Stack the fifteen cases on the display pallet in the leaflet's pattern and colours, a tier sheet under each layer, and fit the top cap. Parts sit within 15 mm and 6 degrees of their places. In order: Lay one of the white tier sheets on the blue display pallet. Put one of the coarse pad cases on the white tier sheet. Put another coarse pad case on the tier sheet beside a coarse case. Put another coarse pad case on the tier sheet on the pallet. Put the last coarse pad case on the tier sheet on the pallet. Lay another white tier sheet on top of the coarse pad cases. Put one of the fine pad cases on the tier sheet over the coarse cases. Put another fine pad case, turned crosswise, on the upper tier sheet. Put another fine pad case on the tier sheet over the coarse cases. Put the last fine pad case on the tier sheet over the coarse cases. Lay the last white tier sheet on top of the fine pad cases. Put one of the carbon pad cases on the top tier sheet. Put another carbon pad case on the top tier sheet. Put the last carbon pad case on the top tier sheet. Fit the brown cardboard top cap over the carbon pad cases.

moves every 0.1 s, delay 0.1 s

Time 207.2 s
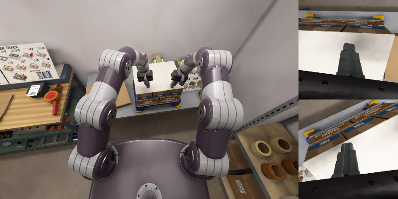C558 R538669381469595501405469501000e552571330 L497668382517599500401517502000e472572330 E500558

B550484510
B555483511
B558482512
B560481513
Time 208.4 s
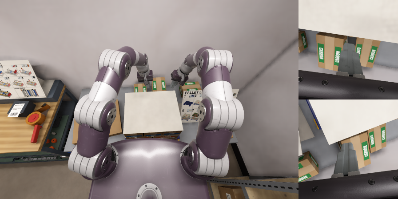C558 R537669380469595500405469501000e552570329 L497668381517599500401517502000e472571329 E500558

B546485510
B541487508
B536488507
B530490506
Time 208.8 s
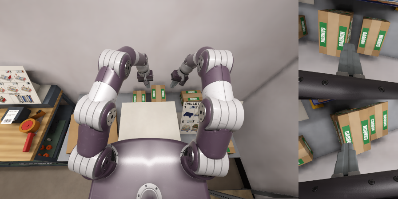C558 R537669380469595500405469501000e552570328 L497668380517599500401517502000e471571327 E500558

B523493505
B516495503
B510497502
hold
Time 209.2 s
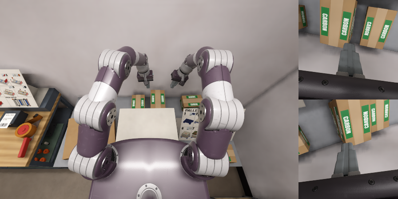C558 R537669380469595500405469501000e551570326 L497668380517599499401517502000e471571326 E500558

hold
R499507498 L498507498
R499518497 L498518498
R499532497 L498532498
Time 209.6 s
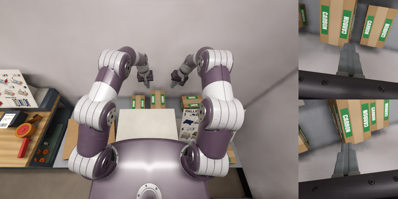C558 R538671381469595501405469501000e552572328 L497670381517599500401517502000e472574328 E500558

R498542496 L498542498
R498548495 L497548496
R498549494 L496549495
R498544494 L497543495
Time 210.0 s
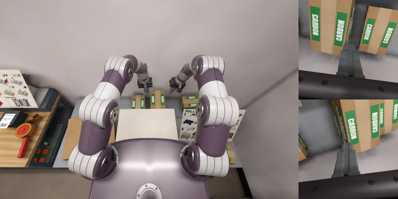C558 R537690379469595500405469501000e552585333 L496689380517599499401517502000e473586332 E500558

R499537495 L498537497
R500533497 L498533498
R500530499 L499530498
R500524499 L499525499
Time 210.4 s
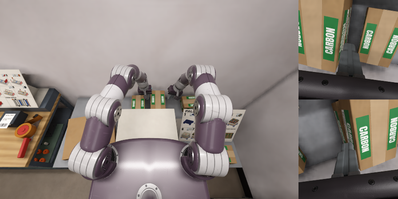C558 R537706378469595500405469501000e552598336 L496706379517599499401517502000e473598335 E500558

R498518499 L500518499
R494509499 L505509499
R489502499 L511502498
R487499499 L512499498
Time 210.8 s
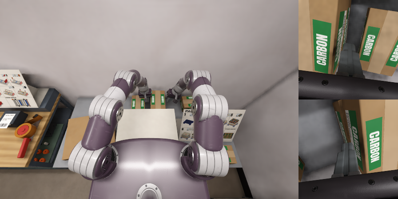C558 R535713378469595500405469501000e550602336 L497713379517599499401517502000e475603335 E500558

R487498499 L511498499
R492494499 L507495499
R494489499 L505489499
R495483499 L504482499
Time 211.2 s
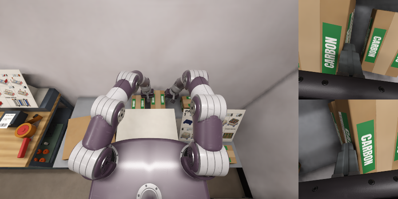C558 R532712378470595501405470501000e548600336 L500712379516599500401516502000e476602335 E500558

R495479499 L504477500
R495480498 L504479500
R495485498 L504484499
R495492499 L504491499
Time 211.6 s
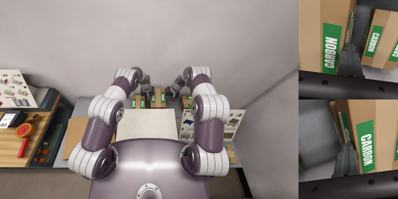C558 R532704378470596501405470501000e548593335 L500704379515599500401515502000e476596334 E500558

hold
hold
hold
R495490498 L504490499
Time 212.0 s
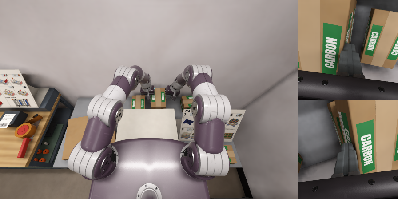C558 R532703378470595501405470501000e548593335 L500703379515599500401515502000e476595334 E500558

R495481497 L504480498
R496469495 L505468495
R496460493 L505458493
R496452491 L506450492
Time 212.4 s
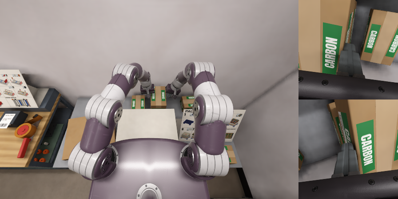C558 R532693377470596501404470501000e548583331 L500694377515599500401515502000e476585330 E500558

R496448490 L506447492
R496447490 L506446491
R496448489 L506446489
R497452484 L507450484
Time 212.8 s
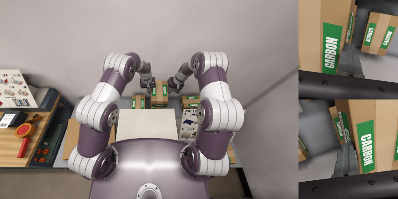C558 R533672373471596501404471501000e548566322 L501672374515599500401515502000e474568323 E500558

R498458477 L508457478
R500470466 L509469466
R502481456 L511480456
R503490450499499502500 L512488449
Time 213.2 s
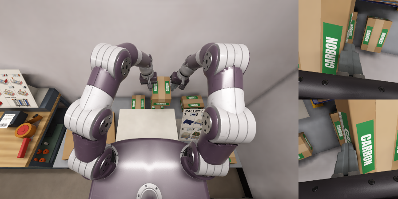C558 R535657362471596501404471501000e549553309 L503656363515599501401515502000e473555311 E500558

R503495447 L512493447499499498500
R503497446 L512495447
R503497447 L511495448
R502497452499499501500 L510495452
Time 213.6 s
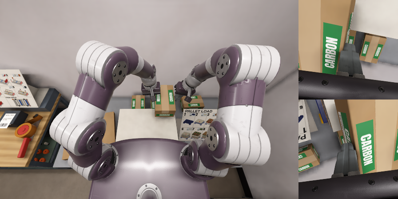C558 R538655340470595501405470501000e550546294 L507654341515599500401515501000e473547298 E500558

R502499458 L509497459
R501506465e503493491 L509504466e500497489
R500513473 L508512473e506500493
R499517483e504503510 L506515485e504502498
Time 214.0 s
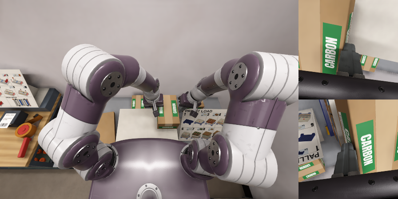C558 R541657325470595501404470500000e552543289 L509656325515599500401515500000e475545292 E500558

R498516491 L504514494e506507503
R497509496 L504507498e504505502
R496503497 L503501499e501502500
Le500500499
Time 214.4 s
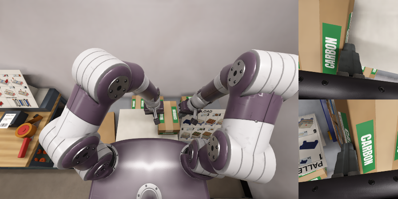C558 R541662321470595501405470500000e552545290 L510661321515599499401515500000e476547292 E500558

hold
hold
hold
R497501498499501501500 L504499501
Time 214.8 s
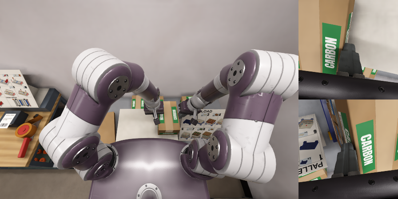C558 R541662321470595501404470500000e552545291 L510661321515599499401515500000e476547292 E500558

R497503498 L505501501500501498500
R497506497499501502500 L504503501
R497507498 L503505501501501498500
R498504498 L501503501
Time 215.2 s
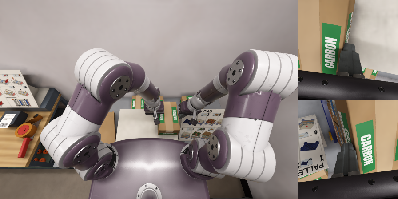C558 R542664321470595500405470501000e553546293 L510663322516599498401516501000e477548294 E500558

R500500498 L498499500
R502499498 L495498500
R504497499 L493496499
R503489499 L495489499
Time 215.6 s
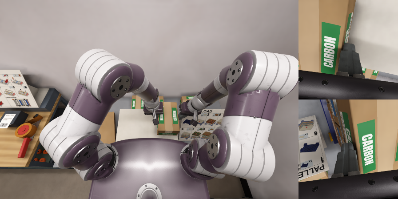C558 R543664321469595500405469501000e554547293 L509663322517599499401517502000e476548293 E500558

R501480499 L497480500
R499471503 L498471503
R498467508500500499500 L496468508
R497475521 L495476520500500499500
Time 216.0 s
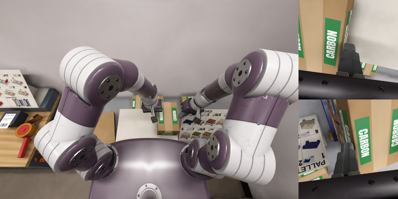C558 R543655322469595500405469502000e552541285 L507654323517598499402517502000e471542288 E500558

R496486534500499498500 L493488533500499498500
R495495547500499497500 L492497545499499497500
R494501554500499497500 L492503552500499496500
R493508555500500497500 L491510553501499496500
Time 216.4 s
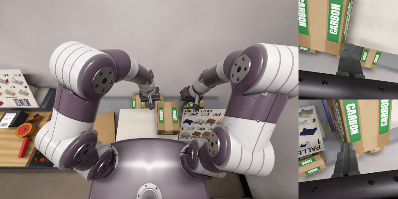C558 R542649338473596500404473501000e551543296 L505649339521598499402521501000e469545298 E500558

R493516551501500497500 L491517550501500497500
R494526545501500497500 L491527544501500497500
R495534540501500497500 L492535538501499497500
R496539537502500497500 L493540535501499498500
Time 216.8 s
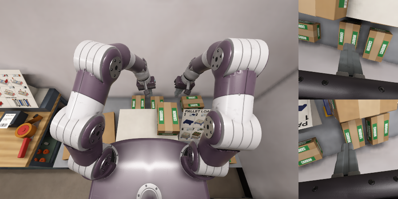C558 R539658359478598498402478500000e549555314 L501658359526596499404526501000e469557314 E500558

R496541535502500498500 L494543534501499498500
R496543531501499498500 L495545531501499498500
R496546527 L495547527502499498500
R497550520502500499500 L496550519502500498500
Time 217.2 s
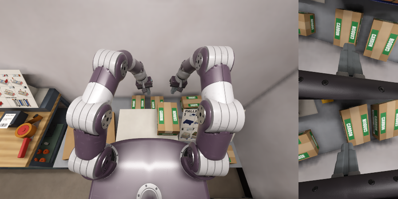C558 R538677374481598498402481499000e548572329 L499677374529596499404529499000e469576327 E500558

R499553512 L497553511
R499554505502500499500 L498555505
R500554501 L499555501
R500551499 L499551499
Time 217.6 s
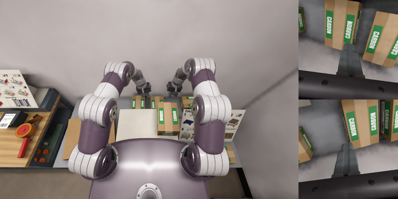C558 R537700379483598499402483499000e547592336 L497700378530595499405530500000e469596334 E500558

R500545499 L500545498
R500534498 L500534498
R500522498 L500522498
R500510498 L500511499
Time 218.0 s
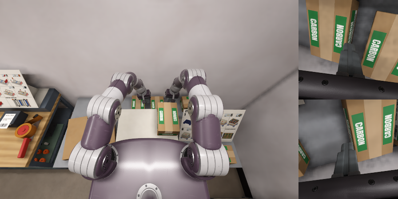C558 R537717379483598499402483499000e547605338 L497718378530595500405530500000e470609336 E500558

hold
hold
hold
hold
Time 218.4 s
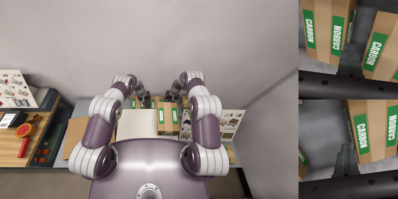C558 R537719379483598500402483499000e547606339 L498720379530595500405530500000e470610336 E500558

hold
R500499500
L500499499
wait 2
R499508499 L499508499500499500500
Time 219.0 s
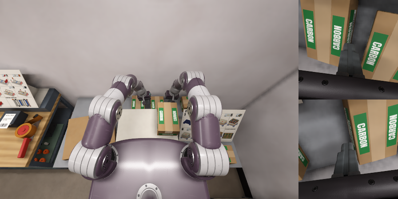C558 R537719379483598500402483499000e547606339 L498720379530595500405530500000e470610336 E500558

R500518499500499500500 L499518499500498500500
R500525499 L499525499
R500528499500499500500 L499528499500499499500
R500525498 L499525499
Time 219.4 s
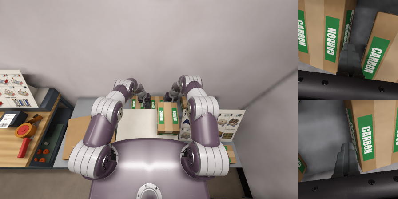C558 R537729379483598499402482498000e547616339 L497730379531595500405531498000e469621336 E500558

R499519498 L500519499501499500500
R494510499 L505510499
R488502499 L510503498
R486499498 L512499500
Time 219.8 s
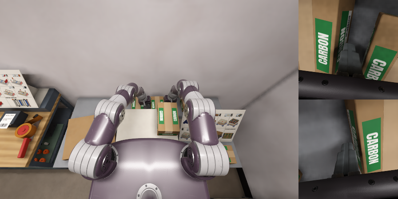C558 R536735379483598499402483497000e546622339 L499736379531595501405531497000e470627335 E500558

R488498498 L510498500
R492494499 L507494499
R494489499 L506489499
R495483499 L506481500
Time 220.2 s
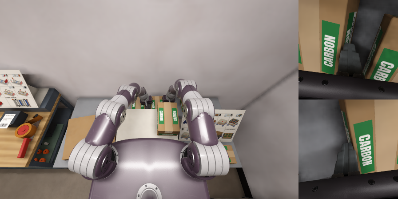C558 R533733379484599499401484497000e544619339 L501734378529596501404529497000e472625335 E500558

R495479499 L505477500
R494480499 L505479500
R494485499 L505484500
R495492499
